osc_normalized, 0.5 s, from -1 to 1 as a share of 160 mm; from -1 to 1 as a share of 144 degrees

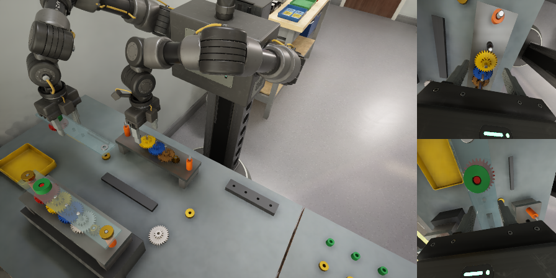R 589 -229 164, 0 0 -100, -100 -2 0, 49. L 445 -42 130, 0 0 -100, -100 -2 0, 74. Base. Camera 880 427 774, -60 -32 -73, -53 84 7

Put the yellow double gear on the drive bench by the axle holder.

[-0.003, -0.001, -0.001, 0.000, 0.000, 0.000, 0.29, 0.002, 0.005, -0.196, 0.000, 0.000, 0.000, -0.35, 0.000, 0.000, 0.000]
